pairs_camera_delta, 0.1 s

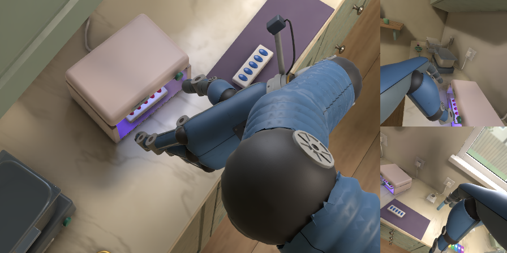R 290 -360 1096, 0 38 93, -83 -52 21, 154, tips 26 -17 196, 37 167 199, 7 168 200, -22 168 194. L -38 -25 1138, -56 -16 81, 63 -72 29, 71, tips 26 -9 198, 26 -141 200, 11 -70 119, -18 -65 107. Camera 2004, 0 -37 -93

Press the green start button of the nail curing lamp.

R: position x=+0 y=+0 z=+0 rotation rx=+0.1 ry=+0.0 rz=+0.0 thumb thumb_x=+0 thumb_y=+0 thumb_z=+0 | L: position x=+0 y=+0 z=+1 rotation rx=+0.0 ry=+0.0 rz=+0.0 thumb thumb_x=+0 thumb_y=+0 thumb_z=+0 index index_x=+0 index_y=+0 index_z=+0 middle middle_x=+0 middle_y=+0 middle_z=+0 ring ring_x=+0 ring_y=+0 ring_z=+0
